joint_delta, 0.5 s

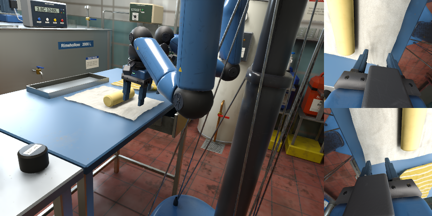R joints -35 -15 133 -3 -112 -56, 301 -75 920, 12 1 -99, 99 -1 12, 40. L joints -33 -14 131 -2 -112 -59, 309 75 912, 9 -1 -100, -100 2 -9, 56. Torso joints 720. Base. Camera -91 743 1194, 36 -86 -37, -90 -42 10

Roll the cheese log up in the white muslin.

R447535441520494561500 L502488495508497502484 B500500500
